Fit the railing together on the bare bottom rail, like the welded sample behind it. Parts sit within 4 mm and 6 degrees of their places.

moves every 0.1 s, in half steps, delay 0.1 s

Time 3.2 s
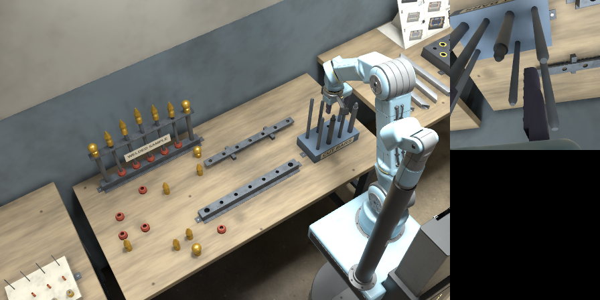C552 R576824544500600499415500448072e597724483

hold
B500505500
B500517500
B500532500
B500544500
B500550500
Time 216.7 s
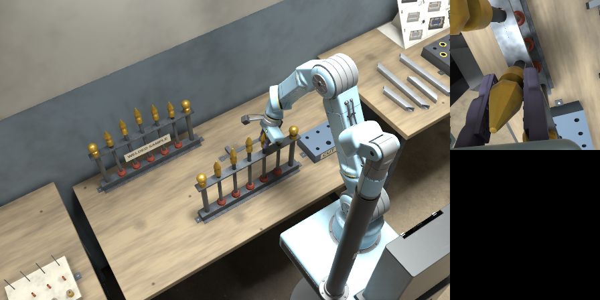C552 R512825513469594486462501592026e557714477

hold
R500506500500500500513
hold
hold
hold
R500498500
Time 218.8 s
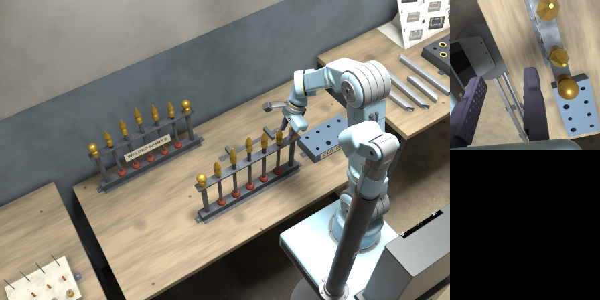C552 R529805508468594486462501592039e572704458

hold
hold
hold
hold
hold
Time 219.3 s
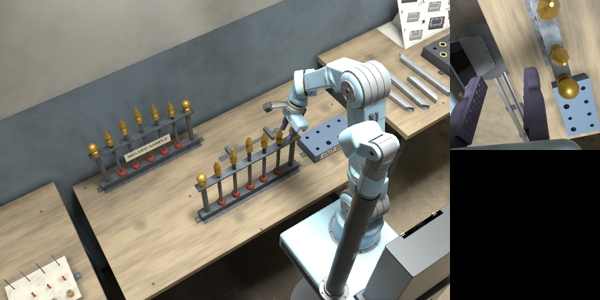C552 R530805508468594486462501592039e572704458

hold
hold
hold
hold
hold
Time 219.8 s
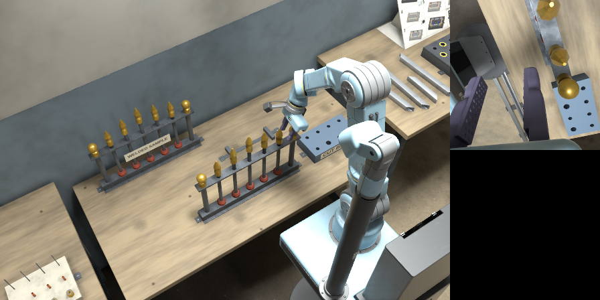C552 R530805508468594486462501592039e572704458

done
